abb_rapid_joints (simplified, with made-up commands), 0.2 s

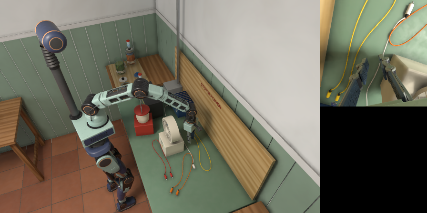R joints 41 60 10 70 -13 49 41, 543 -366 886, 2 -4 -100, -93 -37 -1, 30. Torso joints 437. Base. Camera -112 -1129 2149, 35 64 -69, 85 -53 -5
MoveAbsJ [40.9,60.2,10.4,70.0,-13.4,48.6,41.3], v10, fine, tool0;
g_MoveTo 30.4;
Set_torso [436.5];
Set_base [0.0,0.0,0.0];

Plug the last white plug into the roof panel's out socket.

MoveAbsJ [44.4,62.3,9.4,65.7,-13.6,50.2,46.2], v300, fine, tool0;
Set_torso [437.6];
